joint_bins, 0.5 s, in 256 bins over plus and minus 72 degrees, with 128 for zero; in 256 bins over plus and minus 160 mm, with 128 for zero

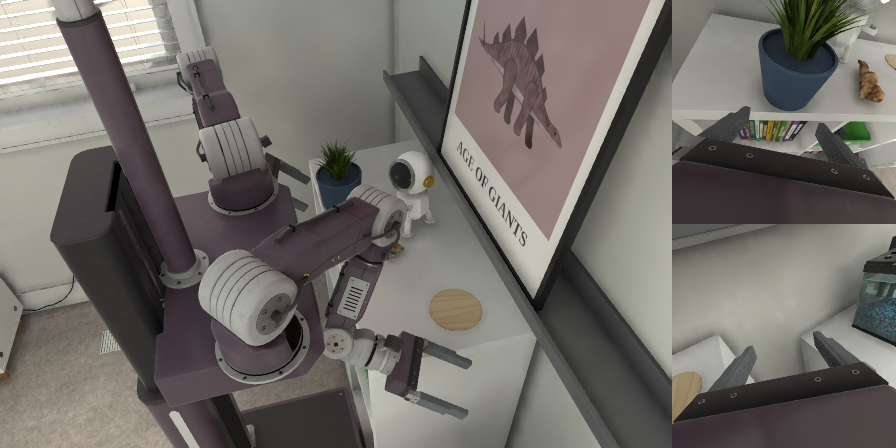R joints -37 94 124 -125 87 34, 398 -199 42, 83 -41 -39, -44 -90 0, 96. L joints 99 75 99 64 52 6, 199 480 38, 75 -17 -64, -22 -97 0, 110. Torso joints 727. Camera 130 -683 983, 9 73 -68, 97 -21 -9

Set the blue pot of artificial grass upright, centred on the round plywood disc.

128 128 128 128 128 128 223 109 133 131 153 125 119 255 128
